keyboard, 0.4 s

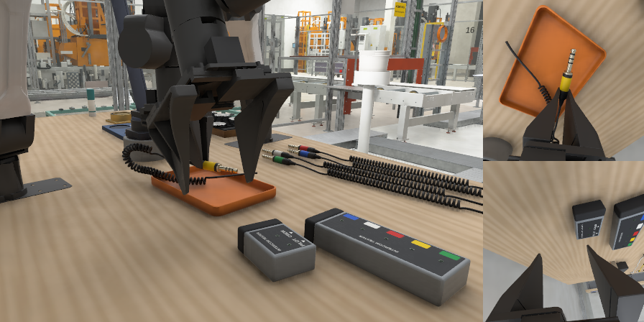R -25 130 394, 25 87 -43, 88 -2 48, 72. L -62 167 594, 4 100 -8, -47 -5 -88, 13. Camera 229, 0 27 96, 100 -1 0

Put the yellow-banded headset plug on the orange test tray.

R> a5 r4 s5 L> a2 f6 w1 i2 q1 l1 x10
